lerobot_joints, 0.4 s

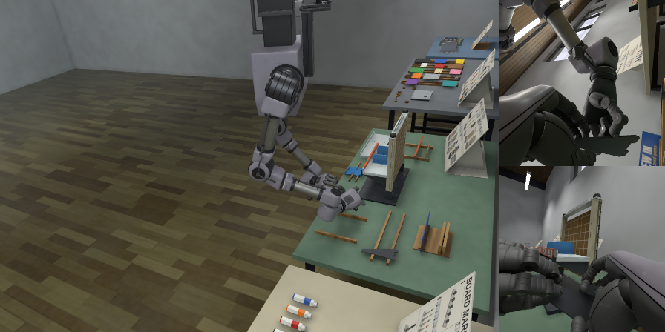R joints -23 -3 94 84 -56 -72, 274 -15 75, 7 74 -67, 76 40 52, 19, tips 15 22 109, 23 69 110, 5 44 68, -12 41 60, -27 38 55. L joints -25 -4 65 137 -78 159, 233 8 97, 95 -28 -14, 10 68 -73, 20, tips 15 -29 124, 22 -64 126, 5 -64 126, -11 -40 66, -27 -38 60. Torso joints 572. Base. Camera 297 -1497 1095, -27 83 -49, 96 25 -10
{"right_j1.pos": -23.5, "right_j2.pos": -2.8, "right_j3.pos": 93.9, "right_j4.pos": 84.5, "right_j5.pos": -56.4, "right_j6.pos": -72.2, "right_grip.pos": 20, "right_thumb_x.pos": 15.3, "right_thumb_y.pos": 22.4, "right_thumb_z.pos": 108.8, "right_index_x.pos": 22.9, "right_index_y.pos": 68.8, "right_index_z.pos": 110.3, "right_middle_x.pos": 5.0, "right_middle_y.pos": 43.6, "right_middle_z.pos": 67.5, "right_ring_x.pos": -11.6, "right_ring_y.pos": 41.5, "right_ring_z.pos": 60.2, "right_little_x.pos": -27.3, "right_little_y.pos": 38.3, "right_little_z.pos": 55.1, "left_j1.pos": -25.5, "left_j2.pos": -3.6, "left_j3.pos": 65.3, "left_j4.pos": 136.6, "left_j5.pos": -77.7, "left_j6.pos": 159.4, "left_grip.pos": 21, "left_thumb_x.pos": 14.8, "left_thumb_y.pos": -29.2, "left_thumb_z.pos": 124.4, "left_index_x.pos": 22.0, "left_index_y.pos": -64.1, "left_index_z.pos": 125.6, "left_middle_x.pos": 5.0, "left_middle_y.pos": -64.3, "left_middle_z.pos": 125.5, "left_ring_x.pos": -11.3, "left_ring_y.pos": -40.0, "left_ring_z.pos": 66.3, "left_little_x.pos": -27.1, "left_little_y.pos": -37.8, "left_little_z.pos": 59.9, "t1.pos": 572.0, "forward.pos": 0.0, "left.pos": 0.0, "turn_left.pos": 0.0}

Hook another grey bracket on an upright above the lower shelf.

{"right_j1.pos": -23.5, "right_j2.pos": -2.8, "right_j3.pos": 94.0, "right_j4.pos": 84.4, "right_j5.pos": -56.4, "right_j6.pos": -72.1, "right_grip.pos": 4, "right_thumb_x.pos": 16.2, "right_thumb_y.pos": 27.0, "right_thumb_z.pos": 107.6, "right_index_x.pos": 21.9, "right_index_y.pos": 63.8, "right_index_z.pos": 108.3, "right_middle_x.pos": 5.0, "right_middle_y.pos": 43.6, "right_middle_z.pos": 67.6, "right_ring_x.pos": -11.5, "right_ring_y.pos": 41.5, "right_ring_z.pos": 60.2, "right_little_x.pos": -27.3, "right_little_y.pos": 38.2, "right_little_z.pos": 55.2, "left_j1.pos": -25.1, "left_j2.pos": -3.7, "left_j3.pos": 65.3, "left_j4.pos": 136.5, "left_j5.pos": -77.4, "left_j6.pos": 159.5, "left_grip.pos": 20, "left_thumb_x.pos": 14.6, "left_thumb_y.pos": -29.4, "left_thumb_z.pos": 124.5, "left_index_x.pos": 21.9, "left_index_y.pos": -63.5, "left_index_z.pos": 125.3, "left_middle_x.pos": 5.0, "left_middle_y.pos": -63.4, "left_middle_z.pos": 125.6, "left_ring_x.pos": -11.3, "left_ring_y.pos": -40.0, "left_ring_z.pos": 66.3, "left_little_x.pos": -27.1, "left_little_y.pos": -37.8, "left_little_z.pos": 59.9, "t1.pos": 572.0, "forward.pos": 0.0, "left.pos": -0.1, "turn_left.pos": 0.0}
